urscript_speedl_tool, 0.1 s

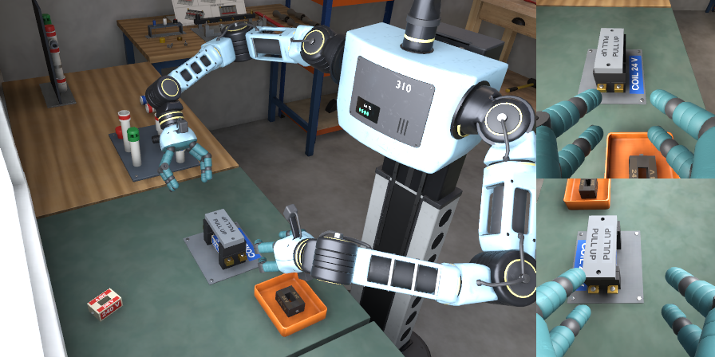R -155 654 910, 34 73 -60, -87 0 -48, 66, tips 19 -41 131, 19 41 131, -19 41 131, -19 -41 131. L 43 663 698, -40 57 72, 88 0 48, 40, tips 19 28 131, 19 -28 131, -19 -28 131, -19 28 131. Base. Camera 815, 3 58 82, 100 -5 0

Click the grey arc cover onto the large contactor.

speedl(in_tool([-0.010, 0.010, -0.033, 0.00, 0.20, -0.02]), a=5) # right
rq_move(104) # right
set_thumb([0.000, 0.000, 0.000]) # right
set_index([0.000, 0.000, 0.000]) # right
set_middle([0.000, 0.000, 0.000]) # right
set_ring([0.000, 0.000, 0.000]) # right
speedl(in_tool([0.000, 0.000, 0.000, 0.00, 0.00, 0.00]), a=5) # left
rq_move(164) # left
set_thumb([0.000, 0.000, 0.000]) # left
set_index([0.000, 0.000, 0.000]) # left
set_middle([0.000, 0.000, 0.000]) # left
set_ring([0.000, 0.000, 0.000]) # left
set_base([0.000, 0.000, 0.00])
